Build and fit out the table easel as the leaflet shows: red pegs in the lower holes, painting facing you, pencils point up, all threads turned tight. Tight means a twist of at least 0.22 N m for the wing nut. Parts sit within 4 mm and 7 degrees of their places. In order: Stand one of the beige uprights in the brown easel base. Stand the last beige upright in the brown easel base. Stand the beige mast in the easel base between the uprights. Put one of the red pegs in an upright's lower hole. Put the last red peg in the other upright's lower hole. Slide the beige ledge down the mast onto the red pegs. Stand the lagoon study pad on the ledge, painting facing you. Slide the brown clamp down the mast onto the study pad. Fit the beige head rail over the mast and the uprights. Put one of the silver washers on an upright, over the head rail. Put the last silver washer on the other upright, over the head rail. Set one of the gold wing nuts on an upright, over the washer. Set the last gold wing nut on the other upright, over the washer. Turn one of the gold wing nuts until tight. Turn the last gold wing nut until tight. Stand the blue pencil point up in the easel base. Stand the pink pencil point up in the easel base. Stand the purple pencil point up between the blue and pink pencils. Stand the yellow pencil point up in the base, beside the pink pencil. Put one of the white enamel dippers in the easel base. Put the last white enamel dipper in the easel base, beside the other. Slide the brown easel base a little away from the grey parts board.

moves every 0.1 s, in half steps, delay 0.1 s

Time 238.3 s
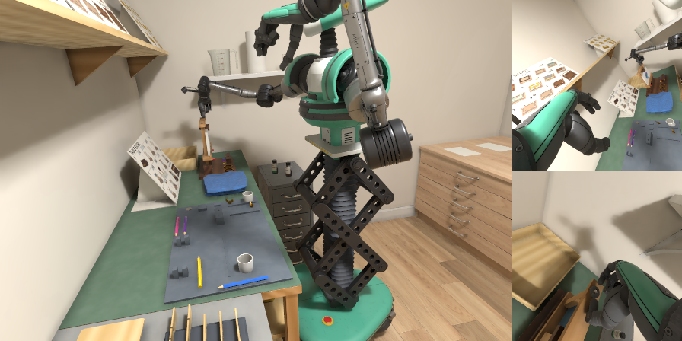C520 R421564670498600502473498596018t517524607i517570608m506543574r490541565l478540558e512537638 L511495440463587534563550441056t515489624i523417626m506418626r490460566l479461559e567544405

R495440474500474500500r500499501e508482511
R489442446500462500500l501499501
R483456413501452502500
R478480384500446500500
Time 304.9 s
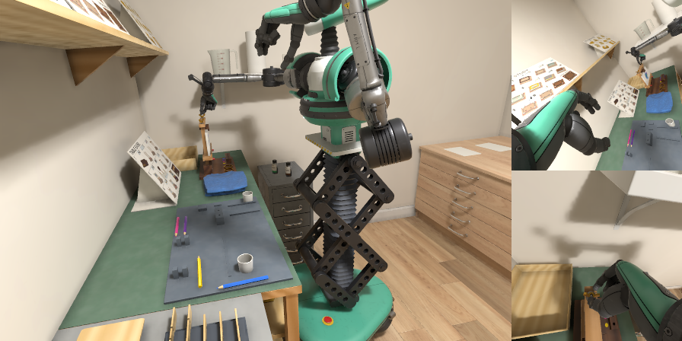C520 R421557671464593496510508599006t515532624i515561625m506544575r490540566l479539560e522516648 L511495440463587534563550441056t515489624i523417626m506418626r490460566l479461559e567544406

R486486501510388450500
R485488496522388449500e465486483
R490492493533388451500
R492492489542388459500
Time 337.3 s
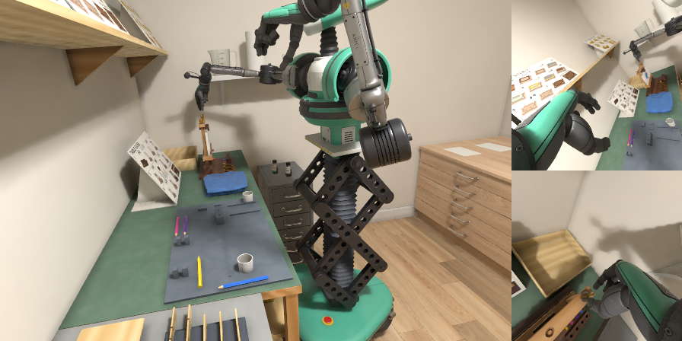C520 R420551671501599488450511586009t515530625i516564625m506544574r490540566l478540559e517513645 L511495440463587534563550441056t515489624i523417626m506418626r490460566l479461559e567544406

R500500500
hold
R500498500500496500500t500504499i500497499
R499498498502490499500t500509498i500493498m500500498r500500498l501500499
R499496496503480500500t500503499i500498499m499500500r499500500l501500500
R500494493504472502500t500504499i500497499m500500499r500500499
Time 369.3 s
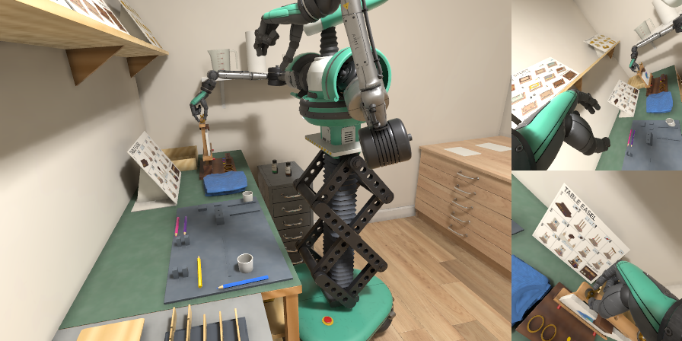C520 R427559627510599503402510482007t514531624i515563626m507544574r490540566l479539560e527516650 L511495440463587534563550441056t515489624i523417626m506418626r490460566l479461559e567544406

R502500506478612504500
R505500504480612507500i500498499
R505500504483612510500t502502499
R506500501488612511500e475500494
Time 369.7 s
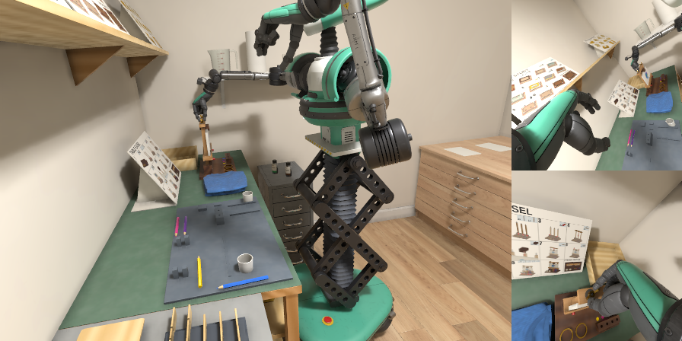C520 R427559627500599483417510555007t515531625i516562626m507544574r490540566l479539560e529516651 L511495440463587534563550441056t515489624i523417626m506418626r490460566l479461559e567544406

R504500499492612509500
R505500496496612505500t501502499
R503502498498598501500e431504467
R500498497500528500500
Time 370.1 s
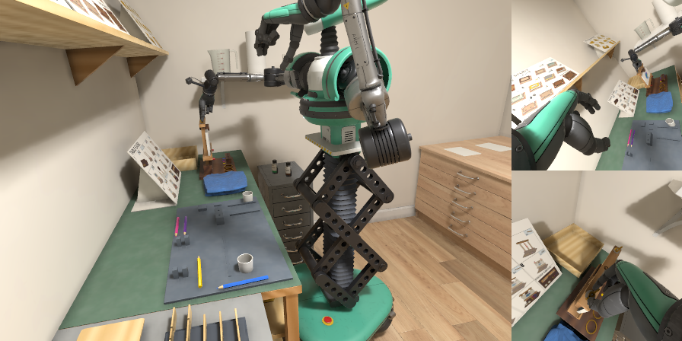C520 R427559627479597487484510598006t515531624i516561625m507544574r490540566l479539560e518517646 L511495440463587534563550441056t515489624i523417626m506418626r490460566l479461559e567544406

R497492502502448499500i499499500
R498490504502400493500
R500488503504388492500t500501500i500501500
R496490498507386490500t499499500
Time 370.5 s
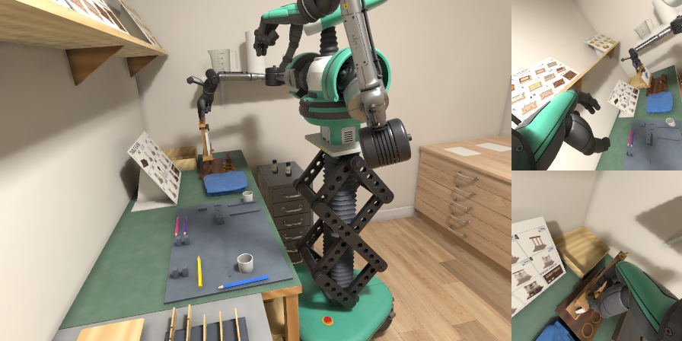C520 R427557627491598481439510579004t516533624i515561625m507544574r490540566l479539560e526516649 L511495440463587534563550441056t515489624i523417626m506418626r490460566l479461559e567544406

R493490498513386490500
R491488494517386492500
R495488494521386494500
R497490492523386498500
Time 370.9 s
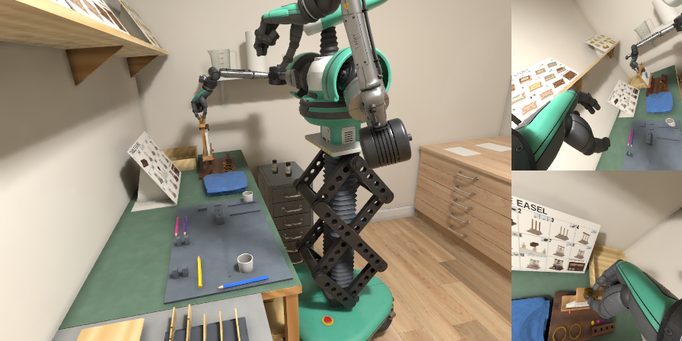C520 R427556627510599494402511514006t515532624i516561625m507544574r490540566l479539560e528515650 L511495440463587534563550441056t515489624i523417626m506418626r490460566l479461559e567544406

R500492493524388502500
R504494495523390508500
R505494496520388510500
R506498498515388514500
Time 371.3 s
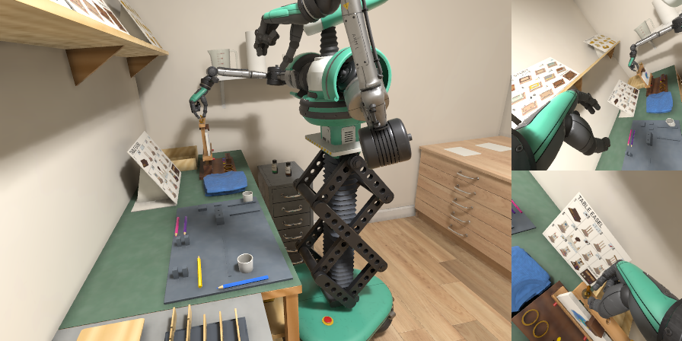C520 R427554627503599516419511442006t515532624i516561625m507544574r490540566l479539560e525516649 L511495440463587534563550441056t515489624i523417626m506418626r490460566l479461559e567544406

R506500498512388513500e477500492
R506502501508388514500
R504500502504388512500
R504504505502388506500
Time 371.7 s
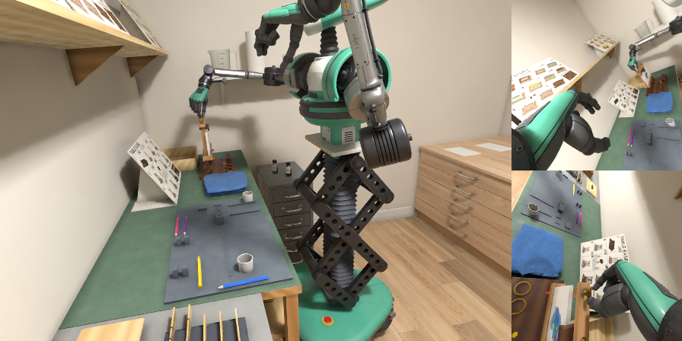C520 R427554626483597516472511405006t515532624i516561625m507544574r490540566l479539560e522516648 L511495440463587534563550441056t515489624i523417626m506418626r490460566l479461559e567544406

R501508504501396502500e424496455
R500518503502432499500e444498465
R500526503502470499500
R503522500
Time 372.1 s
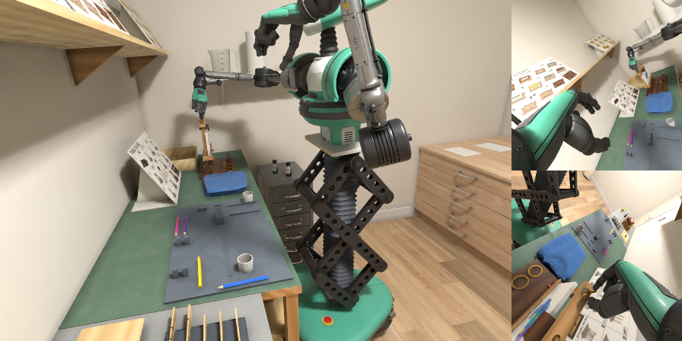C520 R427557627475597503530511405006t515532624i516561625m507544574r490540566l479539560e510516640 L511495440463587534563550441056t515489624i523417626m506418626r490460566l479461559e567544406

hold
R501500502
hold
hold
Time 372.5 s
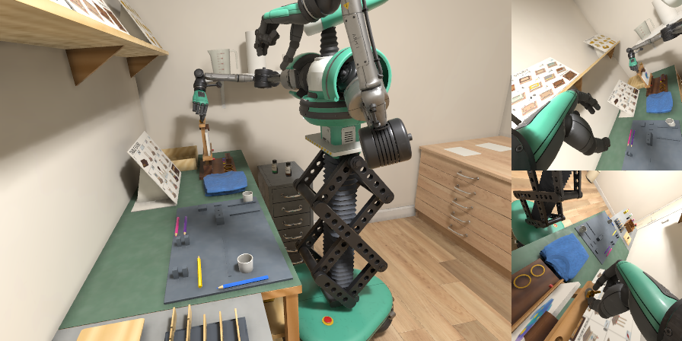C520 R427559627476597503531511406006t515532624i516561625m507544574r490540566l479539560e509517640 L511495440463587534563550441056t515489624i523417626m506418626r490460566l479461559e567544406

hold
hold
R501498502
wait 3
R499500498500544500500
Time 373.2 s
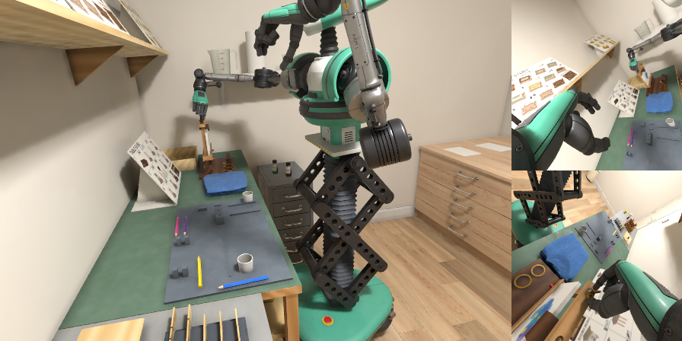C520 R427559627476597504531511406006t515532624i516561625m507544574r490540566l479539560e509517640 L511495440463587534563550441056t515489624i523417626m506418626r490460566l479461559e567544406

R499500496499588498500
R499498496498610497500
R499498496495612494500
R495498496493612490500
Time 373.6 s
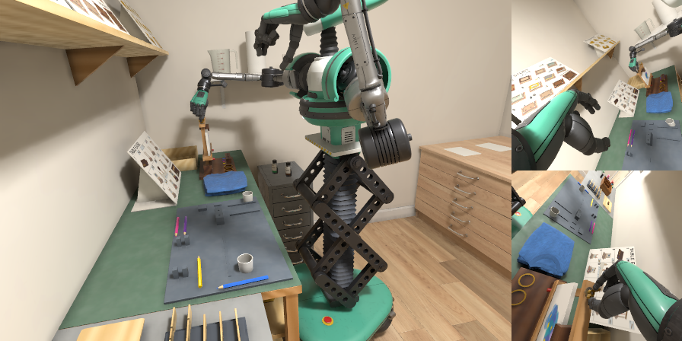C520 R427559627486597517467511406007t514531624i516562625m507544574r490540566l479539560e521517647 L511495440463587534563550441056t515489624i523417626m506418626r490460566l479461559e567544406

R493498498489612488500
R493500500485612486500t501501501
R495500504482612489500t502501501
R498498507478612491500
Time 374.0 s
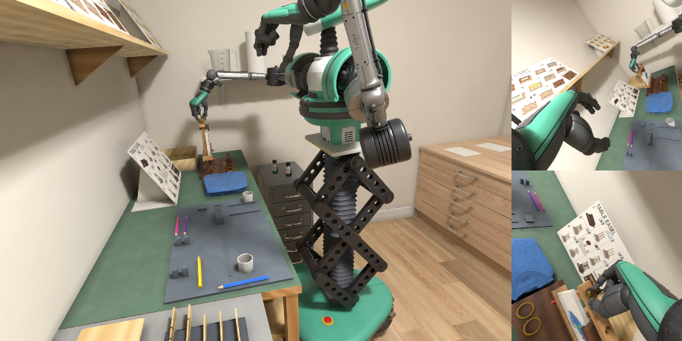C520 R427559627505599513416511447007t514531625i516562625m507544574r490540566l479539560e526516649 L511495440463587534563550441056t515489624i523417626m506418626r490460566l479461559e567544406

R499500508476612495500
R500500507476612501500t502502500i499499501
R502500506476612505500t502502499
R504500505479612508500
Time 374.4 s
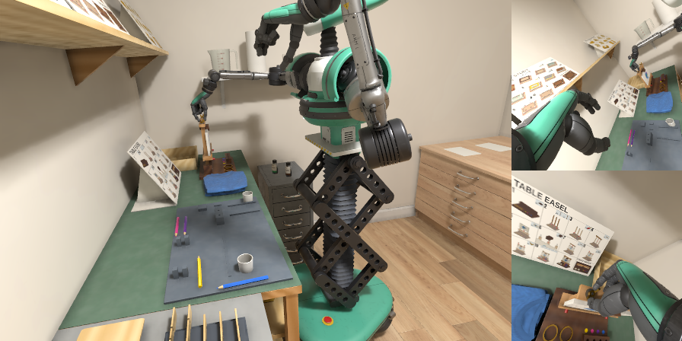C520 R427559627507599488405510529007t515531625i515562626m507544574r490540566l479539560e529516651 L511495440463587534563550441056t515489624i523417626m506418626r490460566l479461559e567544406

R505502504482612509500
R506502501487612510500i499500499
R504502499493612508500e455502483
R503502498496612505500
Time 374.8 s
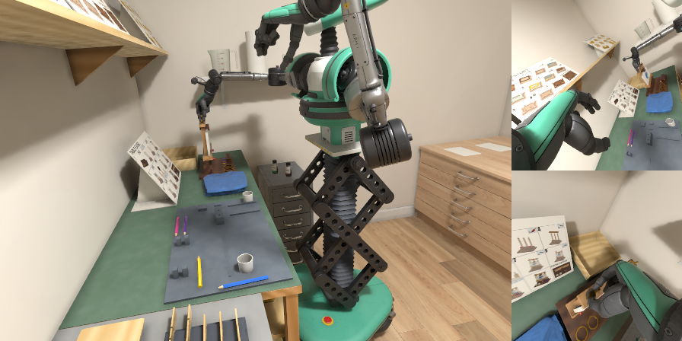C520 R427559627486597481451510587006t516531624i515562626m507544574r490540566l479539560e525517649 L511495440463587534563550441056t515489624i523417626m506418626r490460566l479461559e567544406

R503500498498598501500
R502498499502528499500t501502499
R498494501500448497500
R498492504502400496500
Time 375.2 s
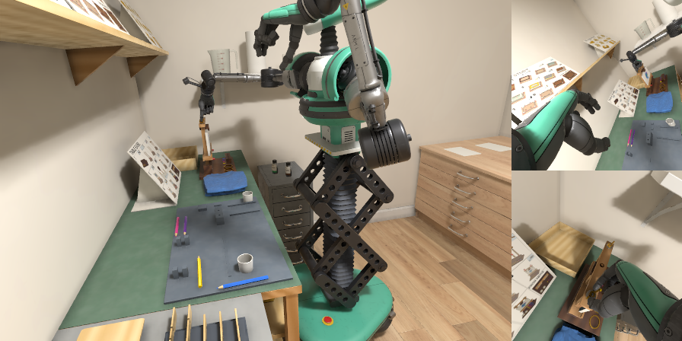C520 R427559627480597487481509598006t516532624i515562626m507544574r490540566l479539560e518517645 L511495440463587534563550441056t515489624i523417626m506418626r490460566l479461559e567544406

R498490504504388492500t500500501i500500499
R496488498508386491500t499499501i500500499
R492488496513386490500i500501500
R492488493517386492500i500501501
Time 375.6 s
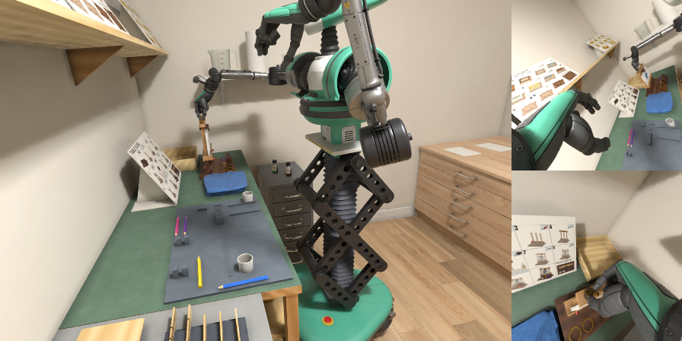C520 R427557627499598482419510558005t516532625i516561625m507544574r490540566l479539560e528515650 L511495440463587534563550441056t515489624i523417626m506418626r490460566l479461559e567544406

R494488492520386493500
R497490492522388499500
R500492493522388503500
R504494495523388508500
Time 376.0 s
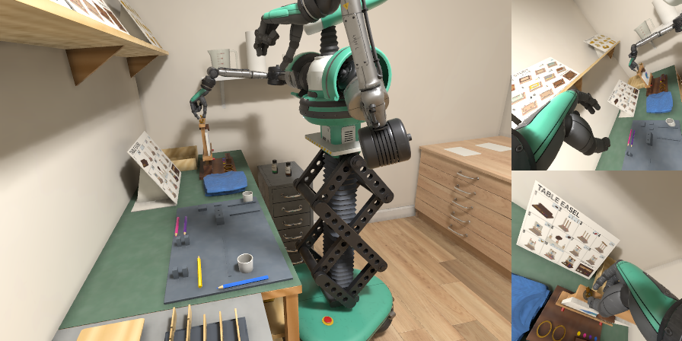C520 R427555627510599505403511477006t515532625i516562626m507544574r490540566l479539560e527515650 L511495440463587534563550441056t515489624i523417626m506418626r490460566l479461559e567544406

R504496495521388512500
R506498498518388514500e486496495 Le499500498
R506498501512388513500
R505498504508388514500
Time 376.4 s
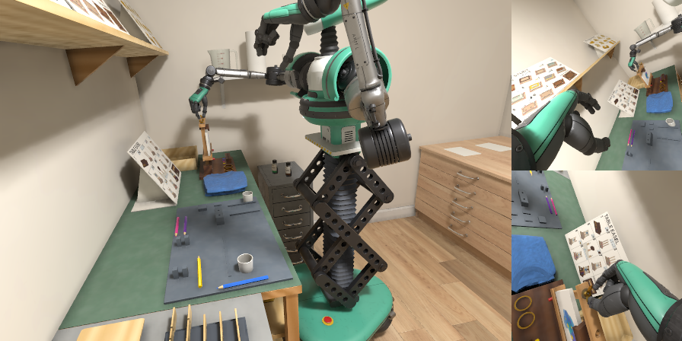C520 R427554627491598519446511416006t515532625i516562626m507544574r490540566l479539560e524515648 L511495440463587534563550441056t515489624i523417626m506418626r490460566l479461559e566545406

R504502502503388510500
R504504505500388507500
R502508503500396503500
R501520502500432500500
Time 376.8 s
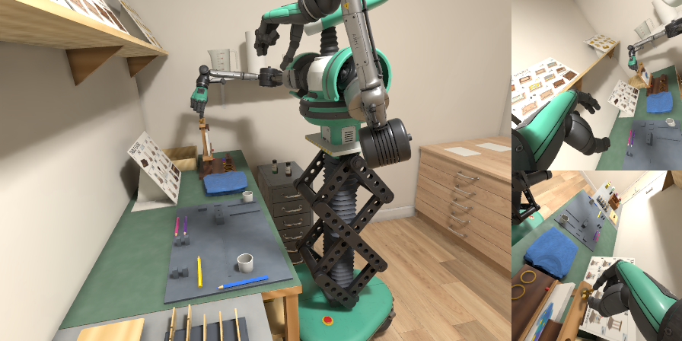C520 R427555627476597508510510401006t515532625i516562626m507544574r490540566l479539560e516516644 L511495440463587534563550441056t515489624i523417626m506418626r490460566l479461559e567544406

R500528500502470499500
R501522502
hold
hold
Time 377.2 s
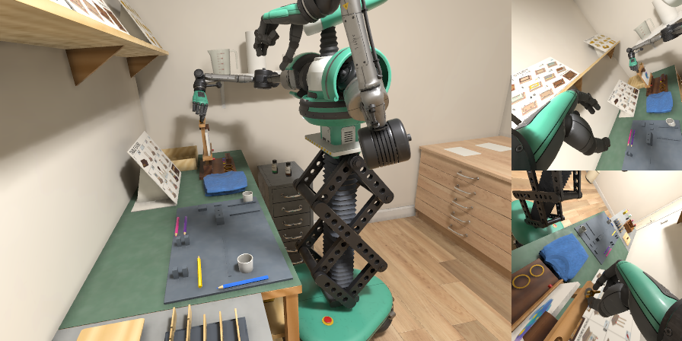C520 R427559627475597503531510406006t515532625i516562626m507544574r490540566l479539560e509518640 L511495440463587534563550441056t515489624i523417626m506418626r490460566l479461559e566544406

hold
hold
R498500497502544499500
R498500494502588499500
R500498497499612496500
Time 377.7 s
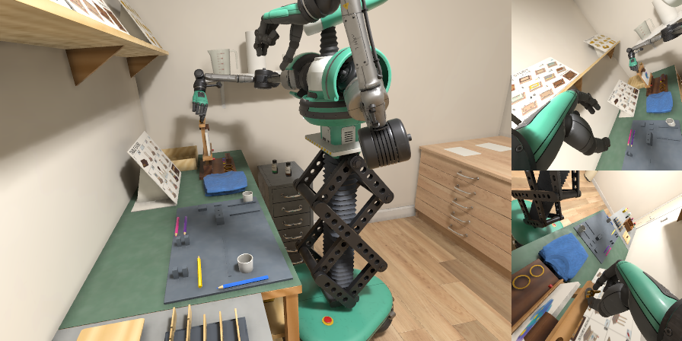C520 R427559626477597508513512402006t515532625i516562626m507544574r490540566l479539560e515518644 L511495440463587534563550441056t515489624i523417626m506418626r490460566l479461559e566544406

R500496497498612494500
R496498498493612490500
R493498498489612488500i500498500
R493498500484612489500i500498499
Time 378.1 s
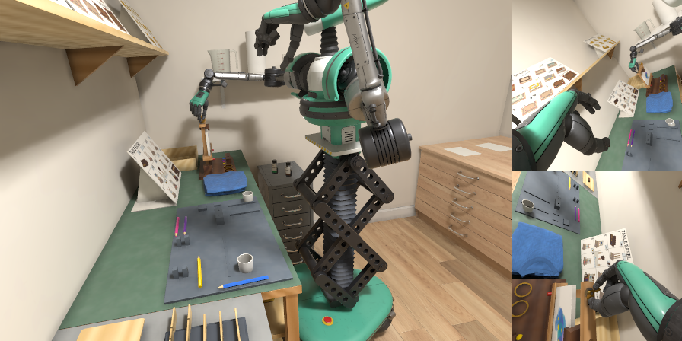C520 R427559626494598518442511420007t514531625i516563626m507544574r490540566l479539560e524517649 L511495440463587534563550441056t515489624i523417626m506418626r490460566l479461559e567544406

R495498504482612489500t502501499
R498498507478614491500
R498498507476614495500
R500498507477612502500i499498500
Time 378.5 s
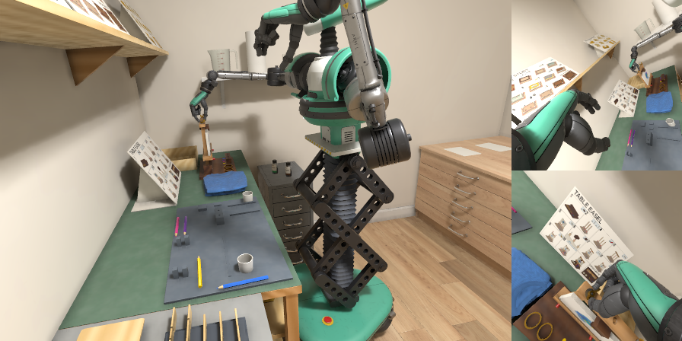C520 R427559627510599506404511473007t514531624i516563625m507544574r490540566l479539560e527516650 L511495440463587534563550441056t515489624i523417626m506418626r490460566l479461559e566544406

R502498506478612507500t502502500
R505500504480612507500t503502500
R507500502484612509500
R506500501488612511500e476500491 Le502500499
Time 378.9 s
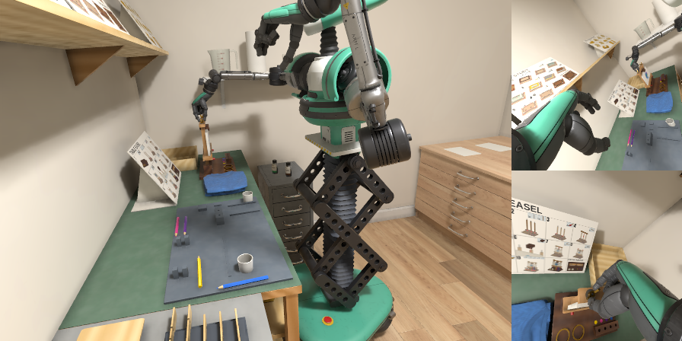C520 R427559627503599484412510547007t515531624i515562626m507544574r490540566l479539560e529516650 L511495440463587534563550441056t515489624i523417626m506418626r490460566l479461559e567544406

R504502499493612510500
R503500498496612505500i500498499
R505500496498598501500t501502500
R500498497502528499500
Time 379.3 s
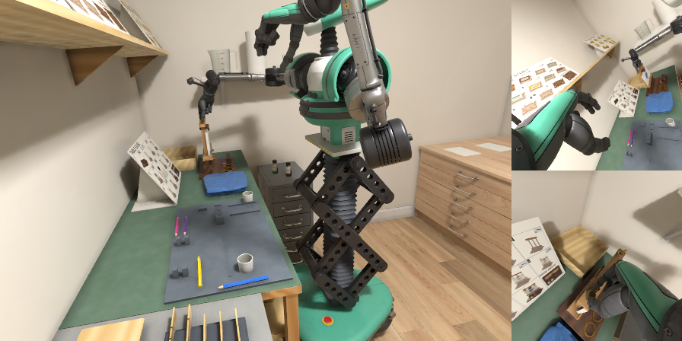C520 R427559627480597486477510597007t516531624i515562625m507544574r490540566l479539560e518517646 L511495440463587534563550441056t515489624i523417626m506418626r490460566l479461559e567544406

R498494501500448497500
R498490504502400493500t501502500
R498488504504388492500t500501500i499500500
R494490499507386490500t499499500i500501501
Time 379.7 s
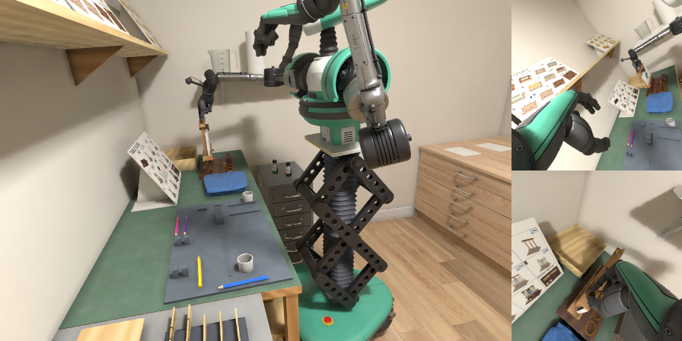C520 R427558627489598482447509584004t516533624i516560625m507544574r490540566l479539560e526516649 L511495440463587534563550441056t515489624i523417626m506418626r490460566l479461559e567544406

R493490498512386489500
R494490495517386492500i500501500
R495490494521388494500
R498490494522388499500
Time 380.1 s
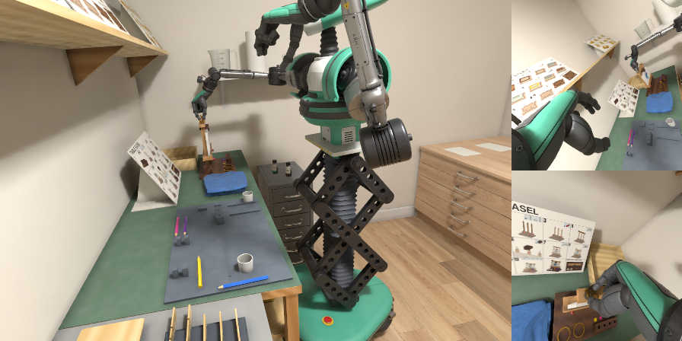C520 R427556627508599491403510523006t515532624i516562625m507544574r490540566l479539560e528516650 L511495440463587534563550441056t515489624i523417626m506418626r490460566l479461559e567544406

R501490492524388502500
R502492493523388508500
R504496495520388510500e488498497
R505498496517388512500
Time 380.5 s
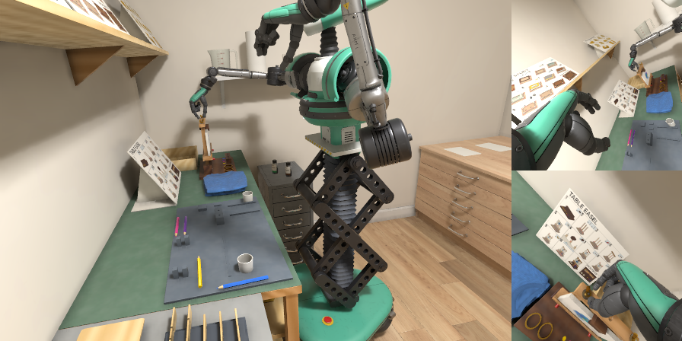C520 R427555626507599511410511459006t515532624i516562625m507544574r490540566l479539560e526516649 L511495440463587534563550441056t515489624i523417626m506418626r490460566l479461559e567544406

R506498501512388513500
R507502502507388512500
R505502504503388510500e453502477
R502504503502388506500
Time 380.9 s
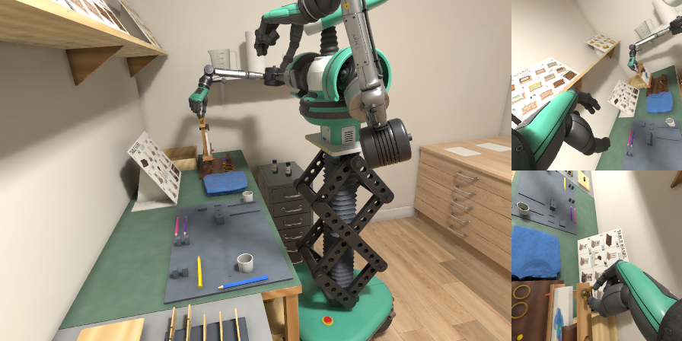C520 R427555626486598517463511408006t515532624i516562625m507544574r490540566l479539560e521516647 L511495440463587534563550441056t515489624i523417626m506418626r490460566l479461559e567544406

R501506504501396502500
R501518502500432500500
R500528500500470500500
R501522502502494499500
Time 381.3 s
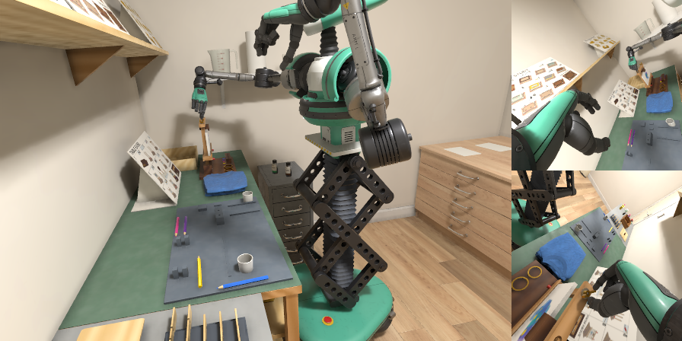C520 R427556626476597504528511405006t515532624i516562625m507544574r490540566l479539560e510517640 L511495440463587534563550441056t515489624i523417626m506418626r490460566l479461559e567544406

hold
hold
hold
hold
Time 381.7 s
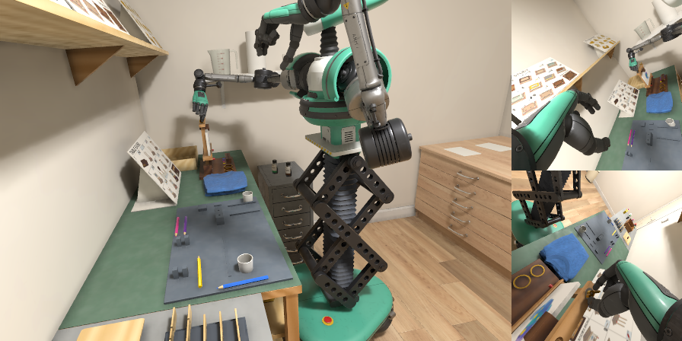C520 R427559627476597503531511405006t515532624i516562625m507544574r490540566l479539560e509518640 L511495440463587534563550441056t515489624i523417626m506418626r490460566l479461559e567544406

R500500497500538500500
R500500497500576500500
R502500499499598498500
R499498498496600495500
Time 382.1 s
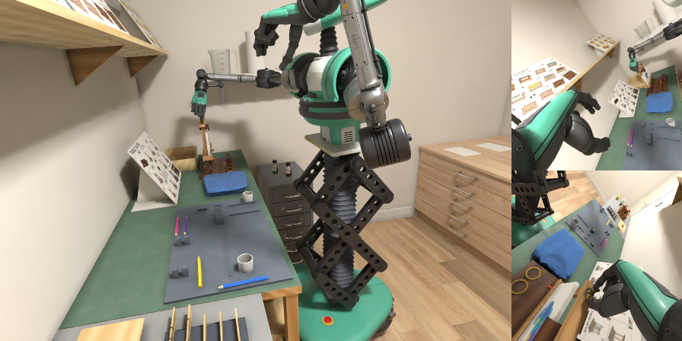C520 R427559626479597512499512401007t514531624i516562625m507544574r490540566l479539560e518518645 L511495440463587534563550441056t515489624i523417626m506418626r490460566l479461559e567544406

R496498498494602492500
R494498499493596490500
R496498501495562494500
R498498501499526498500t503501500i500499500
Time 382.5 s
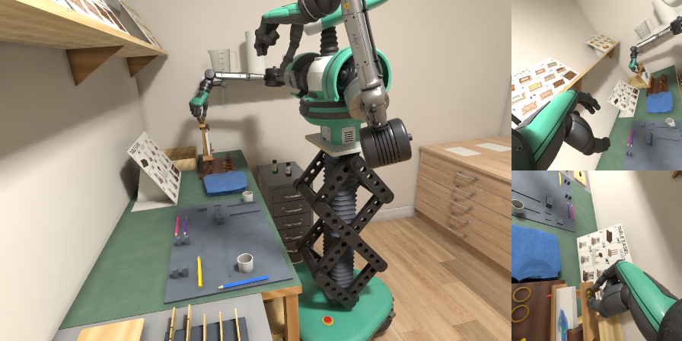C520 R427559626495598518439511422007t513531624i516563625m507544574r490540566l479539560e524517649 L511495440463587534563550441056t515489624i523417626m506418626r490460566l479461559e567544406

hold
Ri499498500
Rt504502500
hold
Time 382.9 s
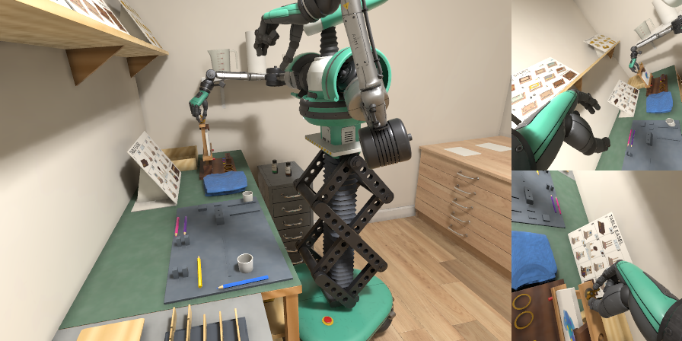C520 R427559626496598518435511425007t513531625i515563626m507544574r490540566l479539560e525517649 L511495440463587534563550441056t515489624i523417626m506418626r490460566l479461559e567544406

hold
Rt504502499
R500500500498502501500
R503502500495506504500t504502499
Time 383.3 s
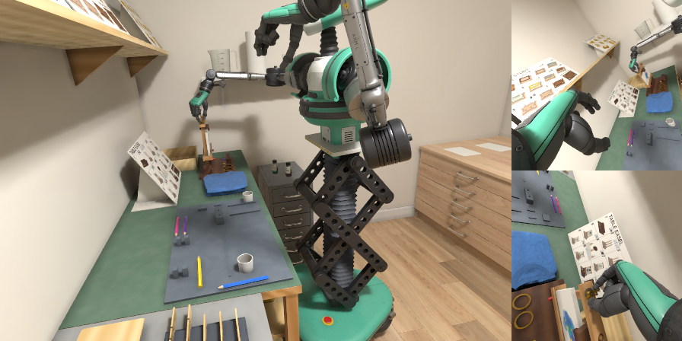C520 R427559626496598518435511425007t515531624i515562626m507544574r490540566l479539560e525517649 L511495440463587534563550441056t515489624i523417626m506418626r490460566l479461559e567544406

R504504502490510507500
R504504502486514508500
R503506500484518509500t504503500i500498499
R501506502488524504500
